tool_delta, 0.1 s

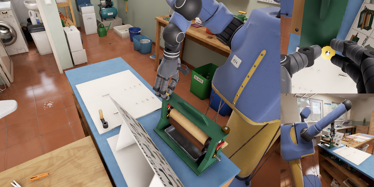R 114 484 610, -1 100 1, -71 0 -71, 15, tips 0 -21 176, 15 14 177, -15 17 177. Base. Camera 1595, 0 62 78, 100 0 0

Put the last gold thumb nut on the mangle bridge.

R501500500500500499487t500501500i500500500m500500500 B500500500
